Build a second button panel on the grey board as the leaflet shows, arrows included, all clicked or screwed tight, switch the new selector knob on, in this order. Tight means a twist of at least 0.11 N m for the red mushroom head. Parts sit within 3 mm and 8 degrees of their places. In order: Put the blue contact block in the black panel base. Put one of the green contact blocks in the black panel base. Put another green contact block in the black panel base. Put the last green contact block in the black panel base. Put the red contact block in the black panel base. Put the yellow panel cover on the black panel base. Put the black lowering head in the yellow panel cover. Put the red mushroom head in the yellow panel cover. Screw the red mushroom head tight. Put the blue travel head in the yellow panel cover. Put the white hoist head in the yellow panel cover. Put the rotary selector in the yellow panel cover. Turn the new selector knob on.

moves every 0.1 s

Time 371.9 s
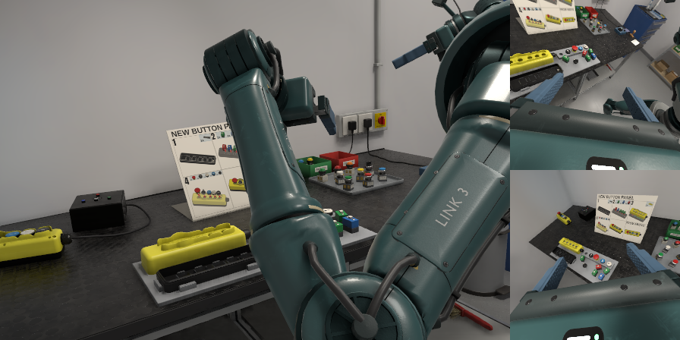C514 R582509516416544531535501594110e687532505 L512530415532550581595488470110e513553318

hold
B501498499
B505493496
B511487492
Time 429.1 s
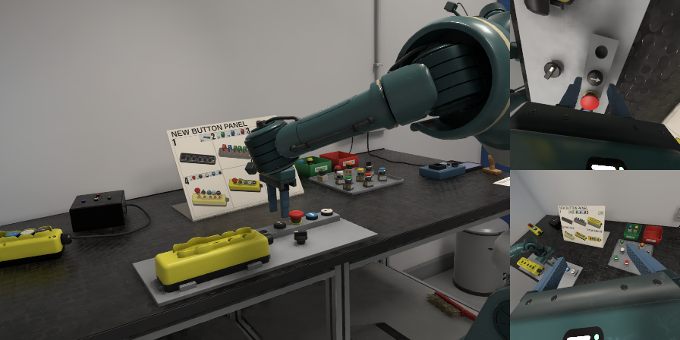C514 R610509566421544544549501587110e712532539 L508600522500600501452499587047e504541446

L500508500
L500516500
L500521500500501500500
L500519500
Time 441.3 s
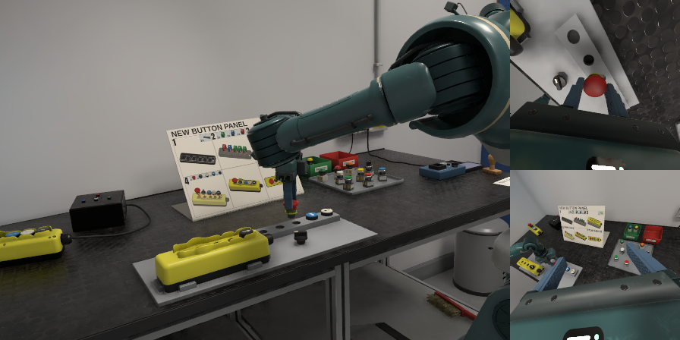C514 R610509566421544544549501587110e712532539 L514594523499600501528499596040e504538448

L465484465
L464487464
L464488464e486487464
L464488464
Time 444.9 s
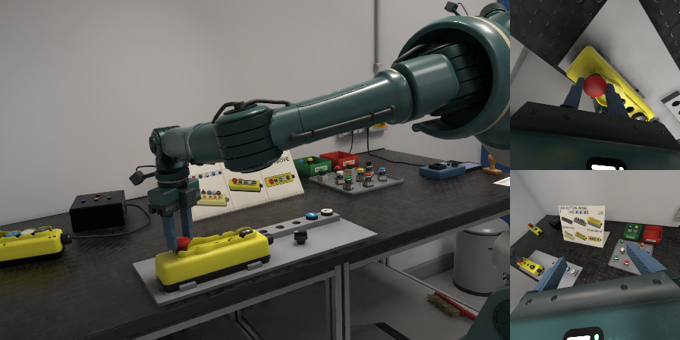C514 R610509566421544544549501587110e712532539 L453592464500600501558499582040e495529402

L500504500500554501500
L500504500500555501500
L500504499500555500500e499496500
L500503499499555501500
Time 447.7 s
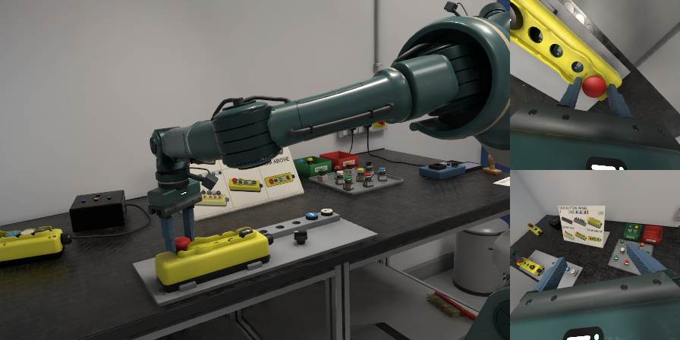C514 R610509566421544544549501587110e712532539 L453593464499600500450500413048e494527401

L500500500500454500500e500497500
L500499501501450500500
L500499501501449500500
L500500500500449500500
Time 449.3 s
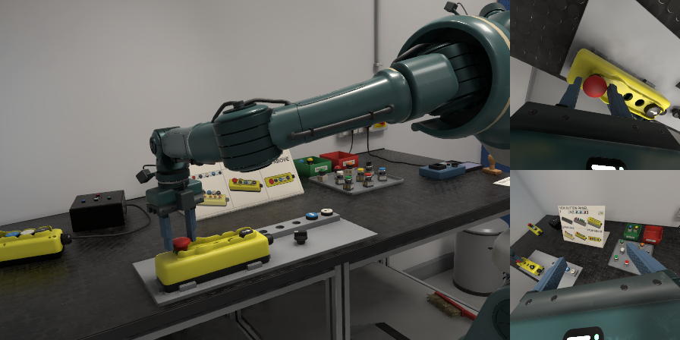C514 R610509566421544544549501587110e712532539 L453593464499600500563500577048e495528402

L500500499500451500500
L500500500500458500500
L500500500500468500500
L500500500500482500500
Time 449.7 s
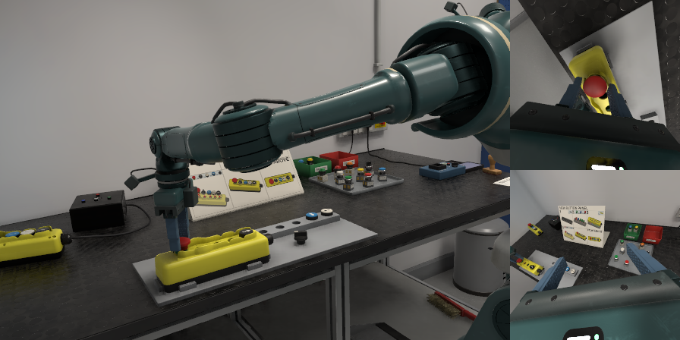C514 R610509566421544544549501587110e712532539 L453593464499600500514500599048e495528402

hold
hold
L500500500500501500495
hold
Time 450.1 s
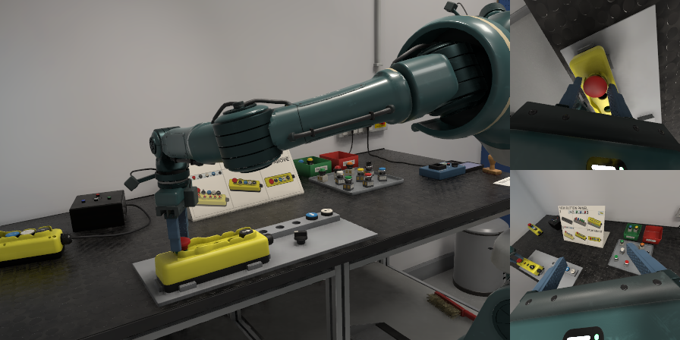C514 R610509566421544544549501587110e712532539 L453593464499600500512500599043e495528401

L500500500500500500500
L500500500500500500495
hold
L500500500500500500495
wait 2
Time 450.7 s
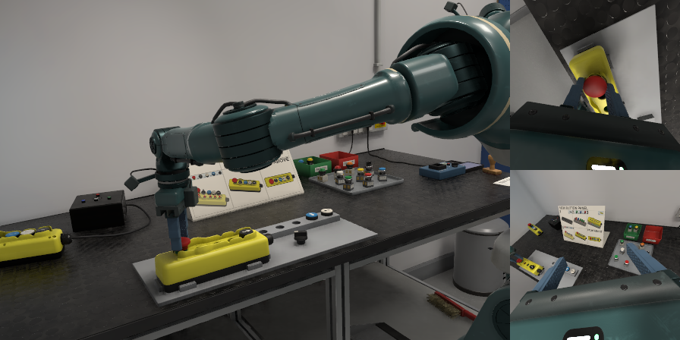C514 R610509566421544544549501587110e712532539 L453593464499600500512500599040e495528402

L500500500500502500500
L500500500500511500500
L500500500500523500500
L500500500500537500500
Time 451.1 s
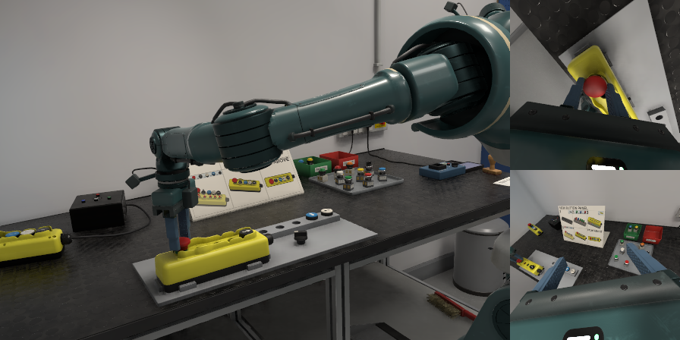C514 R610509566421544544549501587110e712532539 L453593464499600500534500594040e495528402

L500500500500546500500
L500500500500550500500
L500500500500551500500
L500500500500551500500
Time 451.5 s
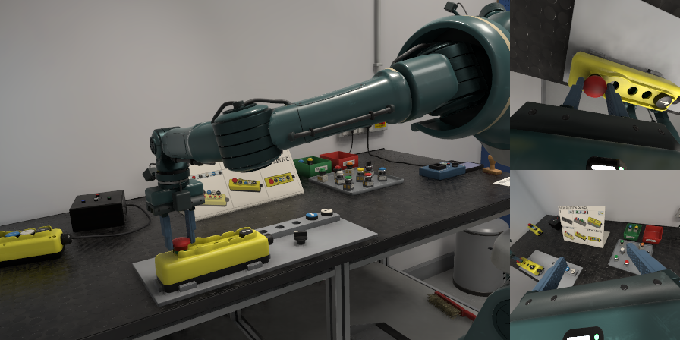C514 R610509566421544544549501587110e712532539 L453593464499600501588500547040e495528402

L500500499500551500500
L500500499500551500500
L500500499500551500500
L500500499500551500500
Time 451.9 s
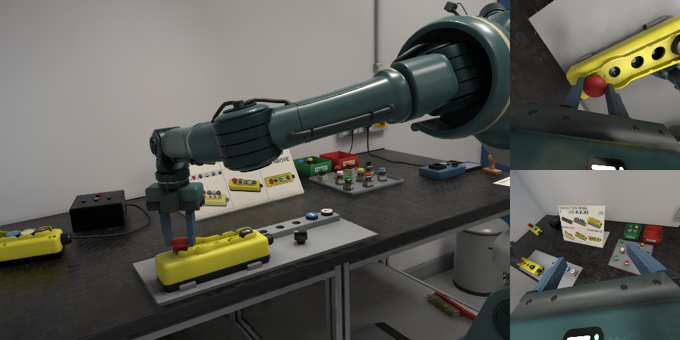C514 R610509566421544544549501587110e712532539 L453593464500600501597501475040e495528401

L500500499500551500500
L500500500499552500500
L500500500499552500500e500496500
L500500499500551500500
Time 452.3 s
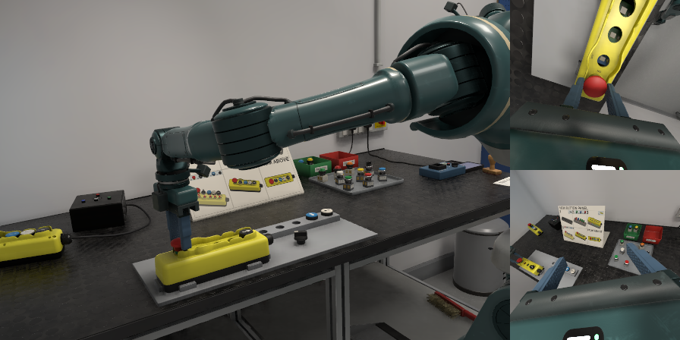C514 R610509566421544544549501587110e712532539 L453593464500600501553501415040e494527402

L500500499500551500500
L500500499500551500500
L500500499500551500500
L500500499500551500500
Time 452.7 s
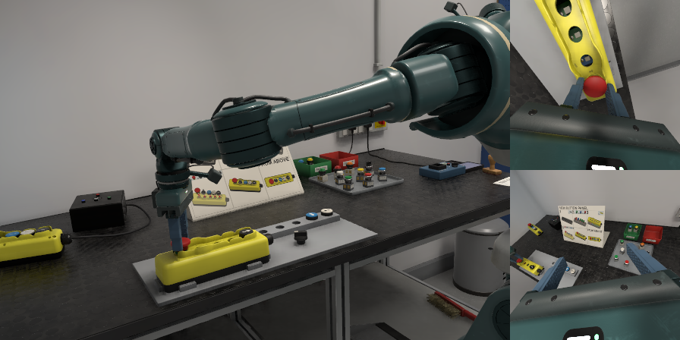C514 R610509566421544544549501587110e712532539 L453593464500600501482501402040e494527401

L500500500500550500500
L499501500500542500500
L499500500500532500500
L500500500500517501500
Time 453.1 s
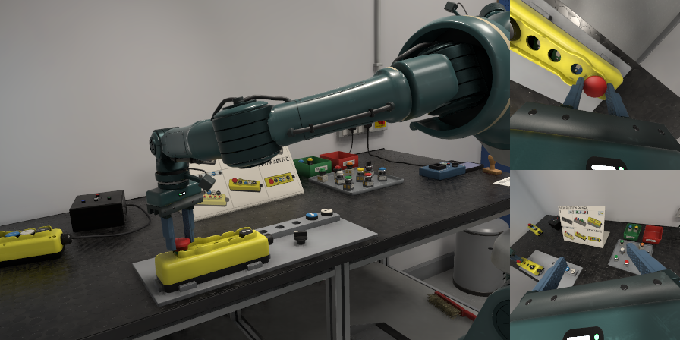C514 R610509566421544544549501587110e712532539 L453593464500600501433500426040e494527402

L500500500500506501500
L500500500500501500500
hold
hold
L500500499500500500510
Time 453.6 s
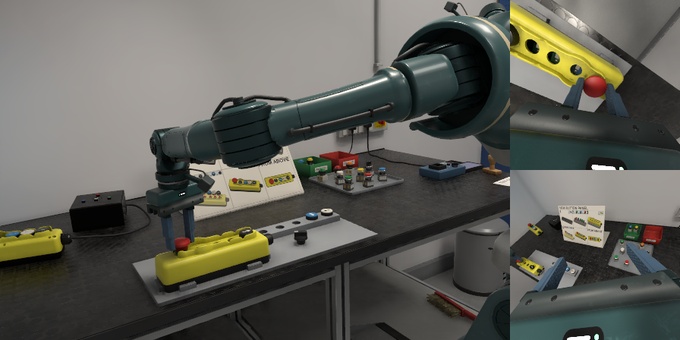C514 R610509566421544544549501587110e712532539 L453593464499600501432500427040e494527401

L500500499500500500508
L500500500
hold
L500500501500498500500
L500500500500487500500
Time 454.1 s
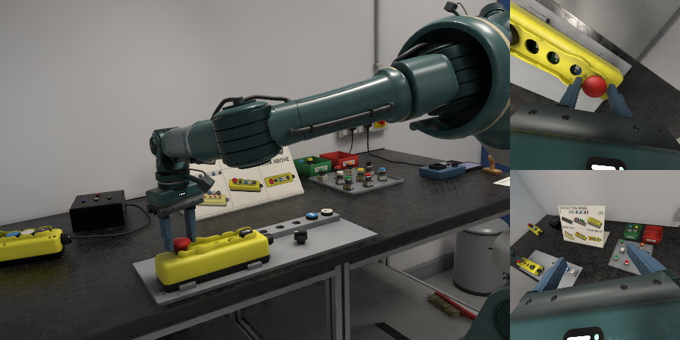C514 R610509566421544544549501587110e712532539 L453593464499600501432500426048e494527401

L500500500500474500500
L500500500500460500500
L500500500500450500500
L500500500500446500500
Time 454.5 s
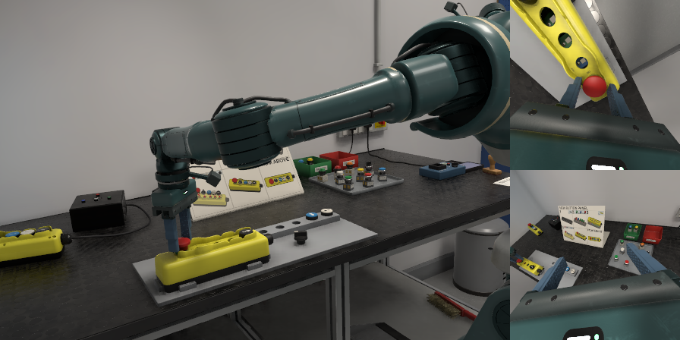C514 R610509566421544544549501587110e712532539 L453593464499600501479500402048e494527401

L500500500500445500500e499497501
L500500501500445500500
L500499500501445500500
L500500500501445500500
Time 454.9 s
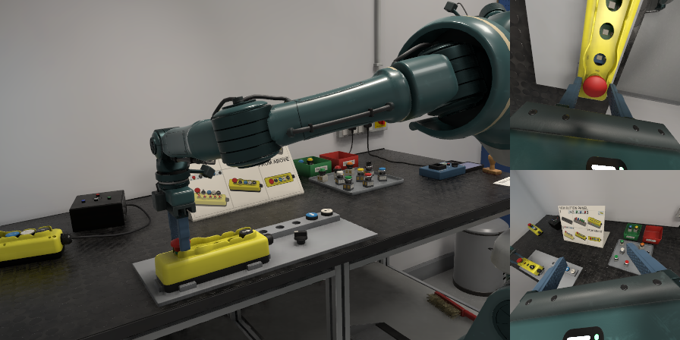C514 R610509566421544544549501587110e712532539 L453593464499600501556501417048e494527401

L500500500500444500500
L500500500500445500500
L500500500500445500500
L499500500500445500500
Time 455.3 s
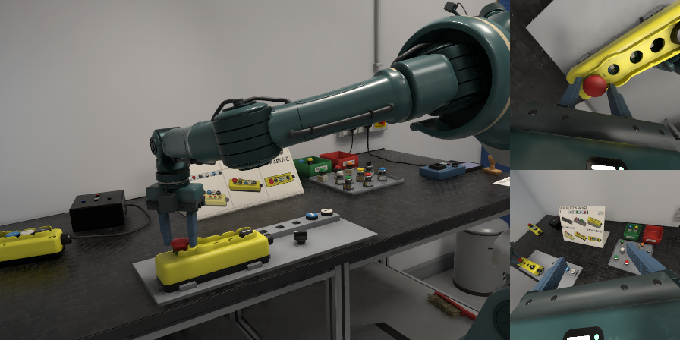C514 R610509566421544544549501587110e712532539 L453593464499600501599501483048e494527401

L500500501500445500500
L500500500500445500500
L500500500500445500500
L500500500500445500500
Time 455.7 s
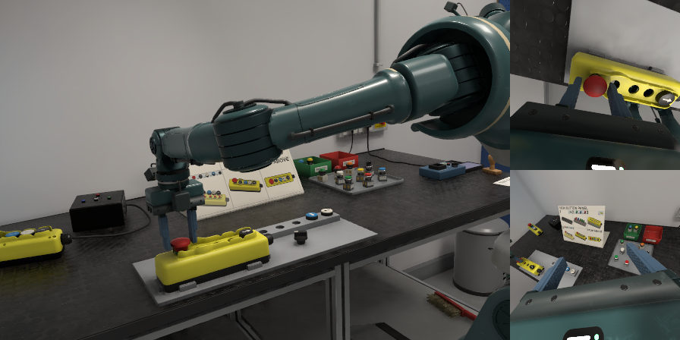C514 R610509566421544544549501587110e712532539 L453593464499600500580500559048e495528402

L500500500500445500500
L500500500500445500500
L500500500500445500500e500499500
L500500499500445500500
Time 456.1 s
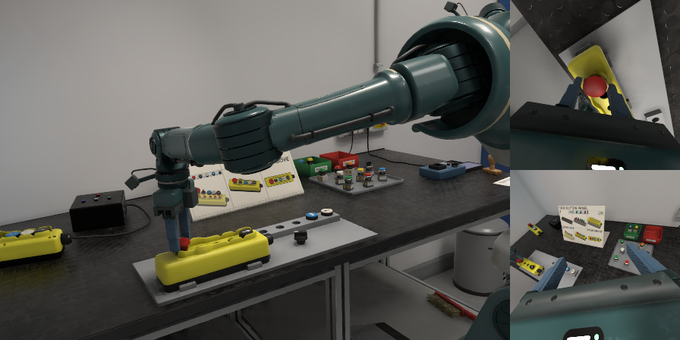C514 R610509566421544544549501587110e712532539 L453593464500600500513500599048e495529402

L500500499500445500500
L500500500500445500500
L500500500500445500500
L500500500500445500500
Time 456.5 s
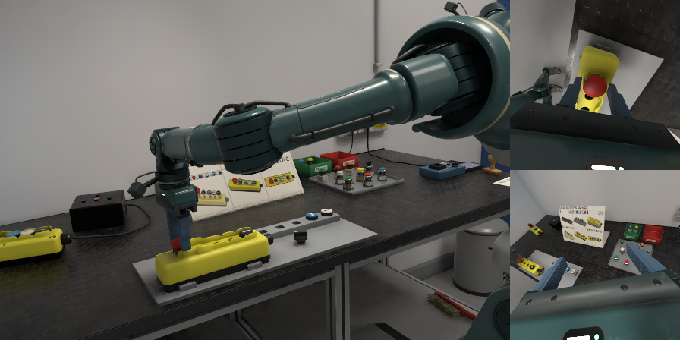C514 R610509566421544544549501587110e712532539 L453593464500600500438499578048e495529402

L500500500500445500500
L500500500500445500500
L500500500500446500500e500498499
L500500500500454500500
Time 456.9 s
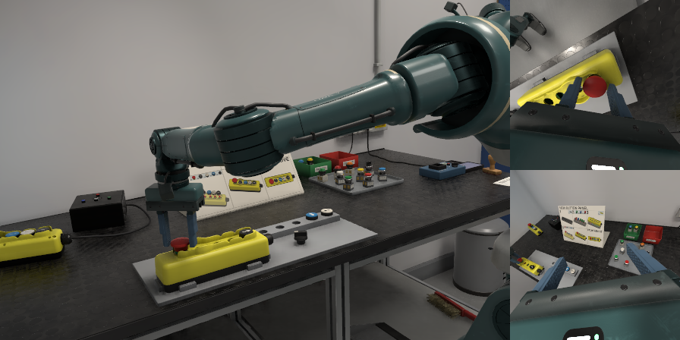C514 R610509566421544544549501587110e712532539 L453593464499600500401499510048e495529401

L500500500500465500500
L500500500500480500500
hold
hold
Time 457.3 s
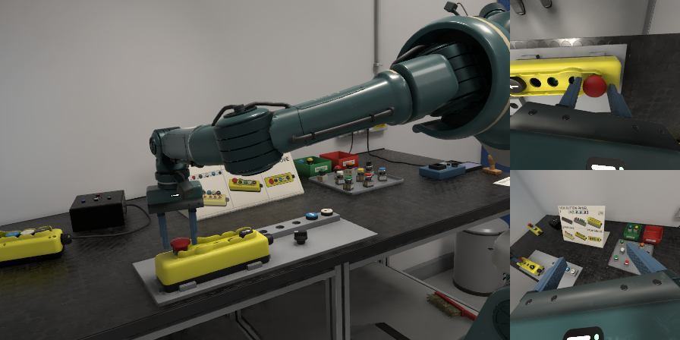C514 R610509566421544544549501587110e712532539 L453593464499600500403499477048e495529401

L500500500500500500495
hold
L500500500500500500495
hold
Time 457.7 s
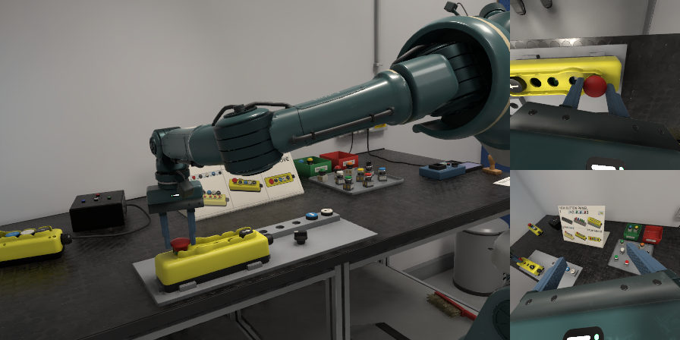C514 R610509566421544544549501587110e712532539 L453593464499600500403500476041e495529401

L500500500500500500495
hold
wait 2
L500500500500513500500
L500500500500528500500
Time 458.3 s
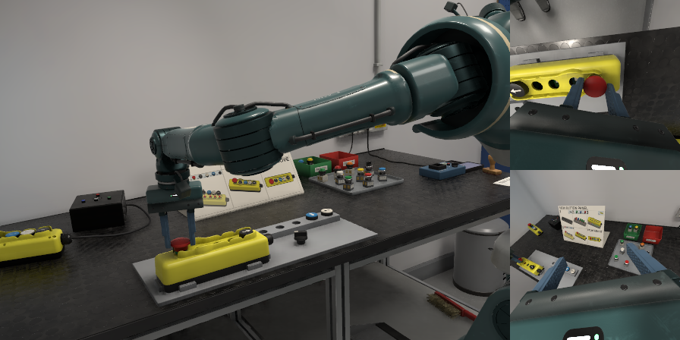C514 R610509566421544544549501587110e712532539 L453593464499600500401499489040e495529401

L500500500500542500500
L500500500500550500500
L500500500500554500500
L500500500500555500500
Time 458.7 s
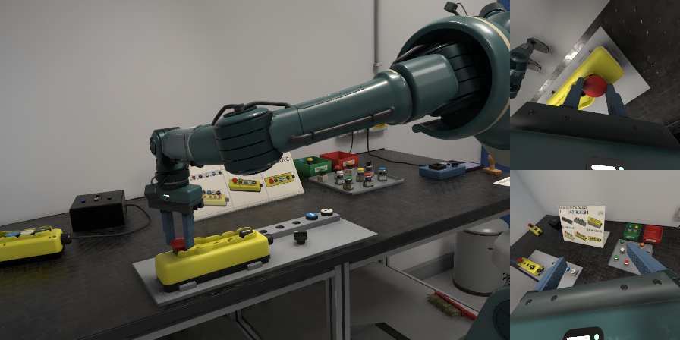C514 R610509566421544544549501587110e712532539 L453593464499600501418499558040e495529401

L500500500500555500500
L500500500500555500500
L500500500500556500500
L500500500500555500500
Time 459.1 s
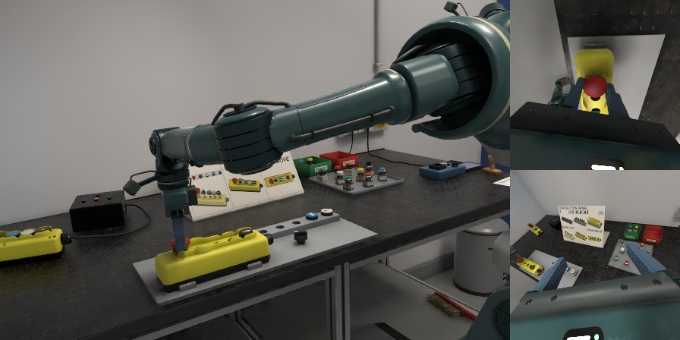C514 R610509566421544544549501587110e712532539 L453593464500600501485499599040e495529402

L500500500500555500500
L500500500500555500500
L500500500500556501500
L500500500500556501500e499494499
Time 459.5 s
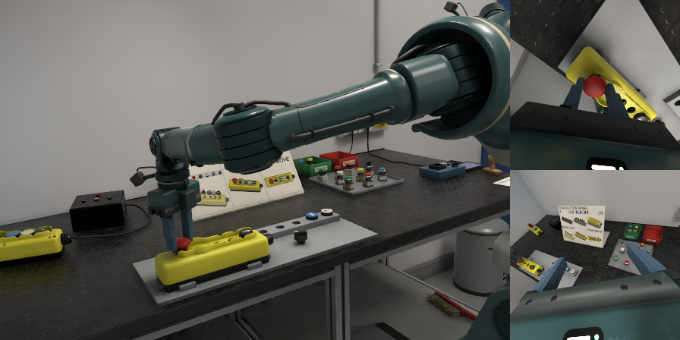C514 R610509566421544544549501587110e712532539 L453593464499600501561500579040e495529402

L500500500500555500500
L500500500499555500500
L500500500499555500500
L500500499500555500500
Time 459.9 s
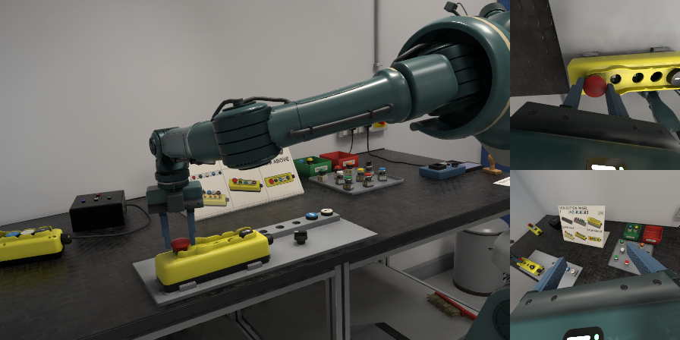C514 R610509566421544544549501587110e712532539 L453593464500600500599500511040e494527402

L500500499500556501500
L500500499500556501500
L500500500500555500500
L500500500500555500500
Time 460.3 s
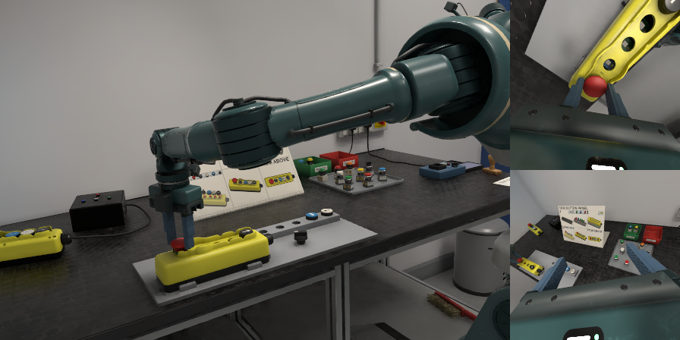C514 R610509566421544544549501587110e712532539 L453593464500600501577501436040e494527401

L500500500500555500500
L500500499500556500500
L500500499500556500500
L500500499500554500500
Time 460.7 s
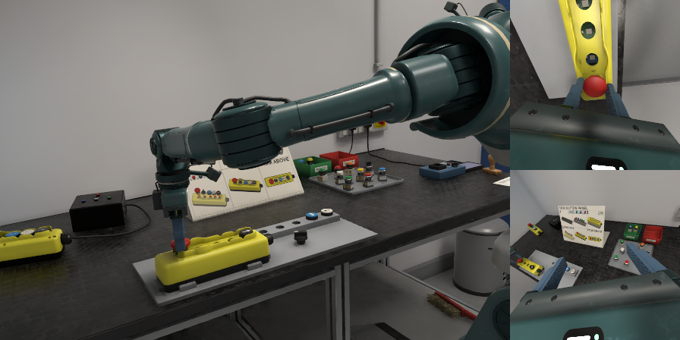C514 R610509566421544544549501587110e712532539 L453593464499600501506501400040e494527401

L500500500500545500500
L500500500500535500500
L500500500500521500500
hold
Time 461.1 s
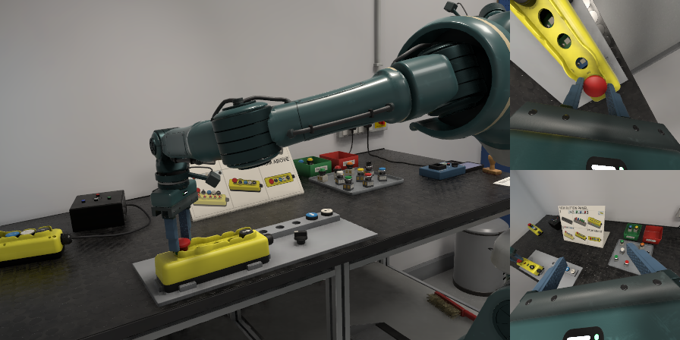C514 R610509566421544544549501587110e712532539 L453593464499600501466501406040e494527401

hold
hold
L500500499500501500510
hold
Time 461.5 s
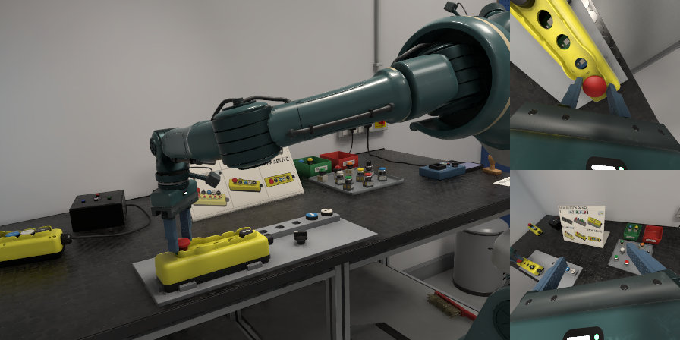C514 R610509566421544544549501587110e712532539 L453593463499600501465500406049e494527401

L500500500500501500500
hold
hold
hold
L501488501
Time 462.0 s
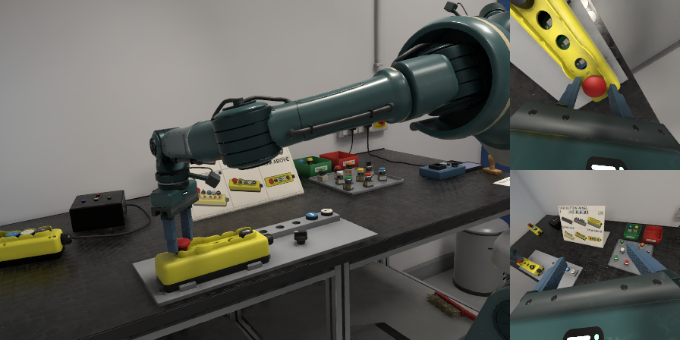C514 R610509566421544544549501587110e712532539 L453593464499600501464500407050e494527401

L504478504500499500497
L515479515501495498500
L528489527502491496500
L536498535502488495500e498501513
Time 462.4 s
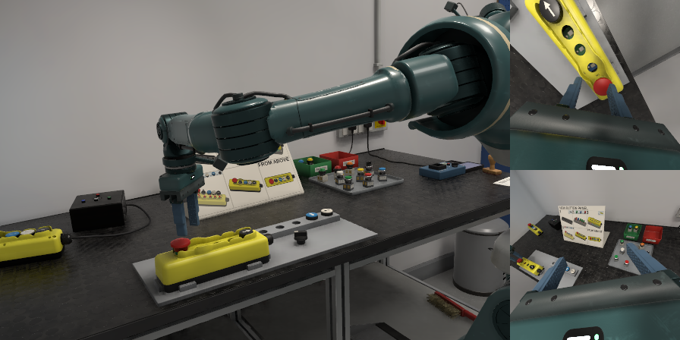C514 R610509566421544544549501587110e712532539 L459586469502600502471503404047e494526402

L538504537502487495500
L539506537502487495500
L539507537502488495500
L539506537502488495500
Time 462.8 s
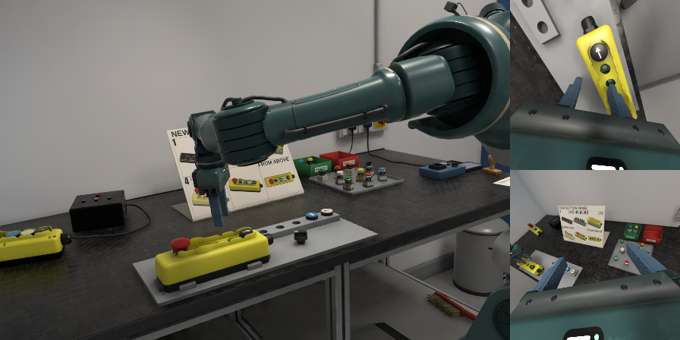C514 R610509566422544544549501587110e712532539 L476588485508600506489506401047e494528410

L539506537501487495500
L538507537501487494500
L538507537501488494500
L538506536501488494500
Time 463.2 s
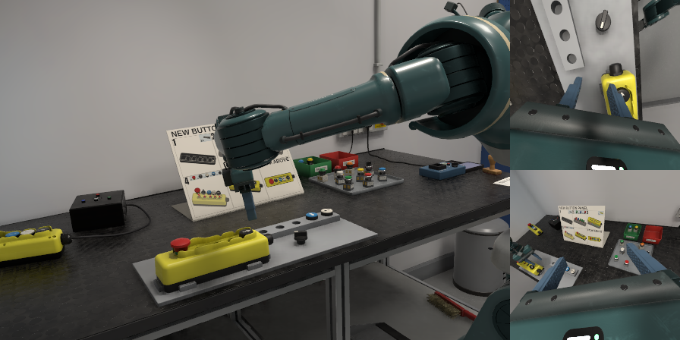C514 R610509566422544544549501587110e712532539 L493591500515598509508508401047e495533421

L539506537501487495500
L539506537501487494500
L539507537500488494500
L538506536500488494500
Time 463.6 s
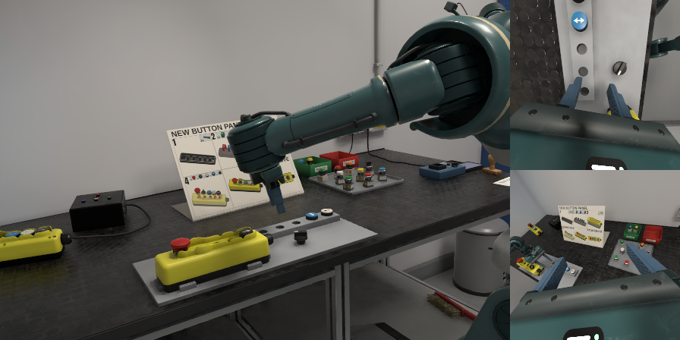C514 R610509566422544544549501587110e712532539 L510593515521597512527506404047e498537433

L538506537500488494500
L538506537500488494500
L537507535500488494500
L528510526500491496500
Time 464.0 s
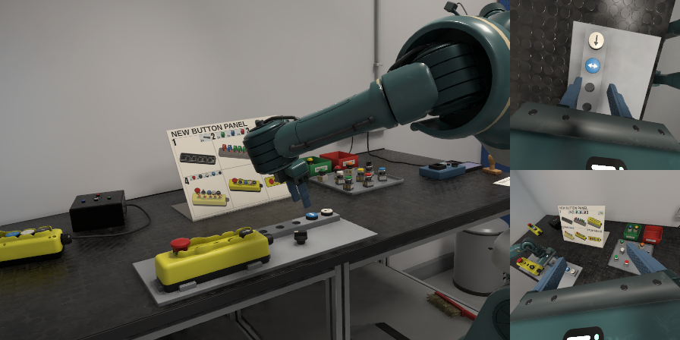C514 R610509566422544544549501587110e712532539 L526596530527595516544503410047e505541446

L517512516500495497500
L508509507
hold
hold
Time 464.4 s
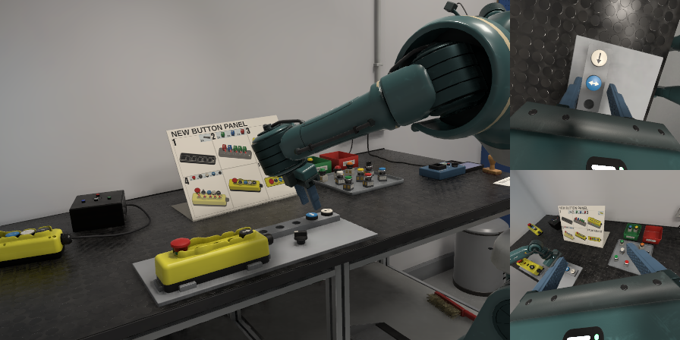C514 R610509566422544544549501587110e712532539 L531600534529594517548501412047e508543450

L499500500
hold
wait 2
L500508500499500500500
L500516501
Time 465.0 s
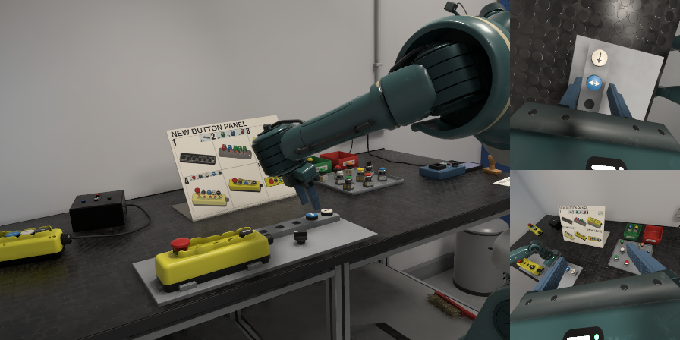C514 R610509566421544544549501587110e712532539 L531601534529594517548501412047e508544450

L500520500
L500518500
L500512500
L500504500500500500500
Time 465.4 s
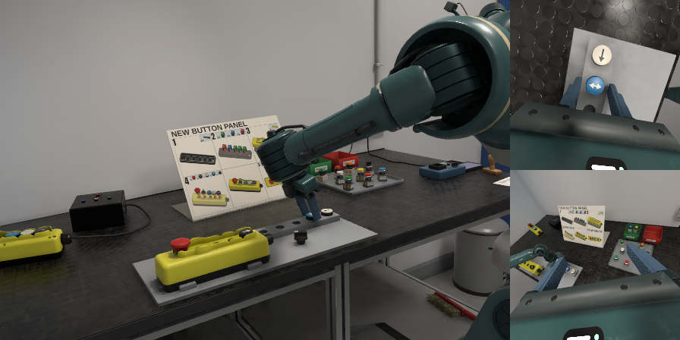C514 R610509566421544544549501587110e712532539 L531608535529594516548500412047e510547451

hold
L500500499500500500474
L500500500
hold
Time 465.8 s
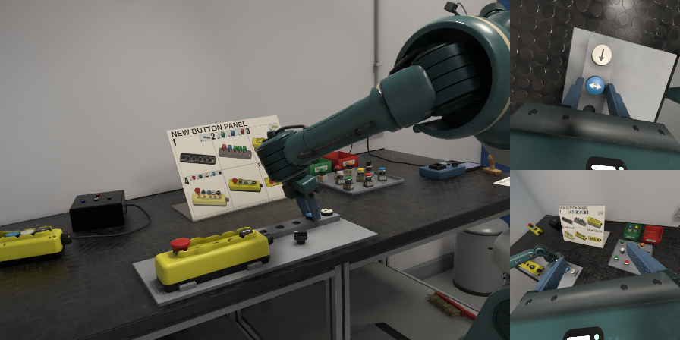C514 R610509566421544544549501587110e712532539 L531608534529594516548500412037e510547451

hold
hold
hold
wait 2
L500487500
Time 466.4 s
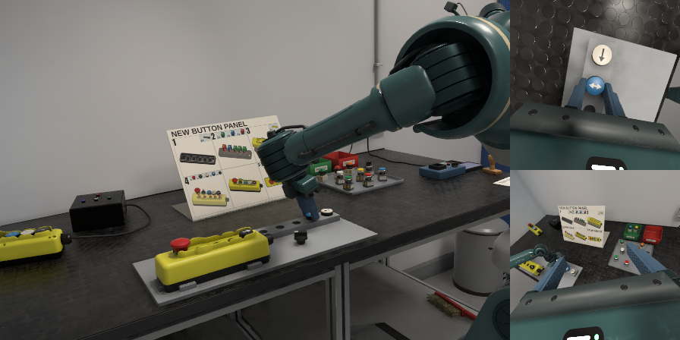C514 R610509566421544544549501587110e712532539 L531608534529594516548500412032e510547451

L498476499499498500500
L490473491498493501500
L483479482497487501500
L478485477497484502500
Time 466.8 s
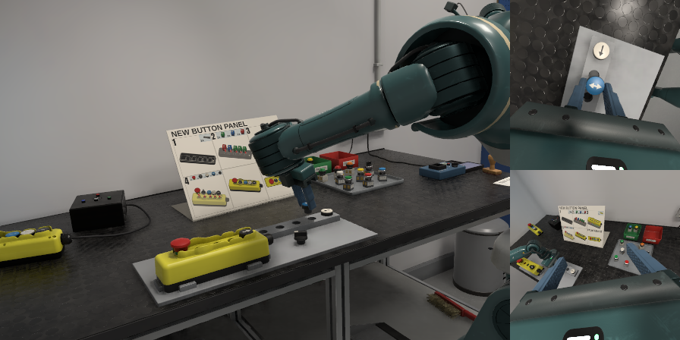C514 R610509566421544544549501587110e712532539 L527598531526595517557499418032e505542447

L478490476497483502500
L478492476497482502500
L477493475498482501500
L476493475498482501500e489490472
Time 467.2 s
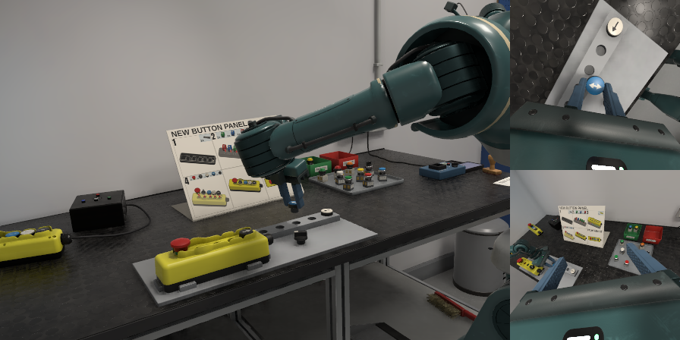C514 R610509566421544544549501587110e712532539 L517594521519596520576499435032e499540435

L477493475498482502500
L477492476499482502500
L477492476499482501500
L477492475499482501500
